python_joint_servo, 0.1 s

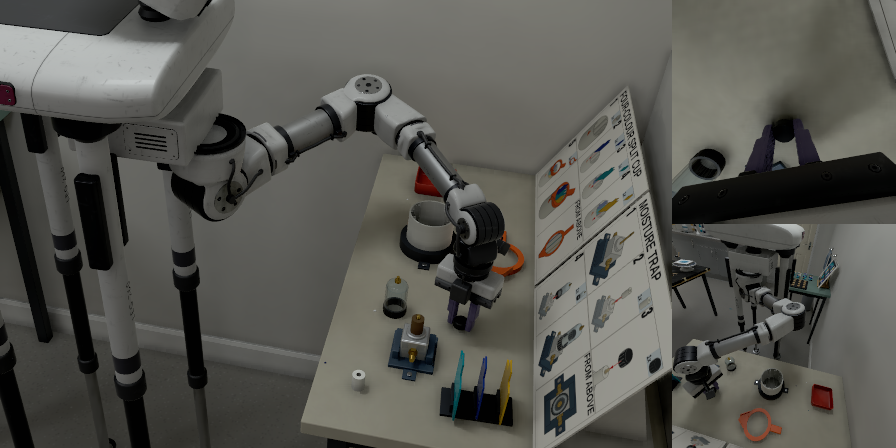R joints -55 99 97 110 -96 -81 -121, 711 6 19, -1 1 -100, 92 -38 -1, 25. Torso joints 618. Base. Camera 635 -1119 1037, -12 80 -59, 98 18 4
arm.servo_j([-0.952, 1.731, 1.702, 1.911, -1.683, -1.406, -2.117])
arm.gripper.move(0.025)
torso.move(0.618)
base.move(0.000, 0.000, 0.000)

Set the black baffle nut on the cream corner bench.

arm.servo_j([-0.950, 1.721, 1.713, 1.911, -1.670, -1.399, -2.119])
arm.gripper.move(0.050)
